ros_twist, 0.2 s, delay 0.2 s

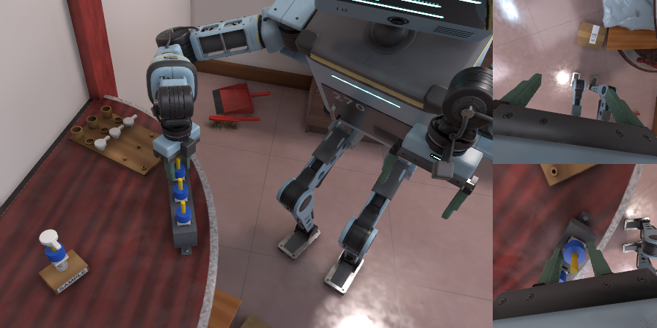R 495 -294 87, 1 -1 -100, -100 -5 -1, 43. L 380 206 297, 0 0 -100, 0 -100 0, 110. Base. Camera 961 229 805, -59 -40 -70, -63 77 9

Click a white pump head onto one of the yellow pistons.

right_twist: {linear: {x: 0.005, y: 0.001, z: 0.069}, angular: {x: 0.00, y: 0.00, z: -0.07}}
right_gripper: {position: 0.043}
left_twist: {linear: {x: 0.000, y: 0.000, z: 0.000}, angular: {x: 0.00, y: 0.00, z: 0.00}}
left_gripper: {position: 0.110}
cmd_vel: {linear: {x: 0.000, y: 0.000}, angular: {z: 0.00}}
